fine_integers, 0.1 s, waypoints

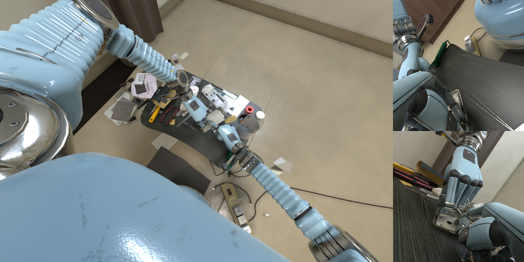R 534 64 272, 4 24 -97, 60 77 21, 0, tips 34 119 86, 32 167 127, 6 63 69, -9 58 62, -21 58 56. L 539 181 292, 19 18 -96, 27 93 23, 0, tips 18 -75 126, 17 -104 127, 6 -68 81, -9 -63 72, -21 -61 63. Camera 276 29 925, 31 19 -93, 52 -86 0
53400,6383,27190,-9796,-29197,-3710,0,3418,11930,8561,3161,16662,12702,589,6272,6865,-919,5798,6234,-2110,5778,5638,53888,18133,29161,4413,29264,3156,0,1758,-7521,12595,1673,-10450,12748,647,-6802,8140,-933,-6302,7176,-2059,-6055,6303

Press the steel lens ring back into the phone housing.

53137,5745,25595,-9987,-29114,-2676,0,3401,11910,8617,2878,14803,13572,590,6273,6855,-963,5789,6319,-2038,5787,5598,54060,18264,28961,4210,29355,3078,54,1600,-7491,12590,1622,-10316,12743,655,-6871,8196,-990,-6325,7192,-1975,-6061,6301
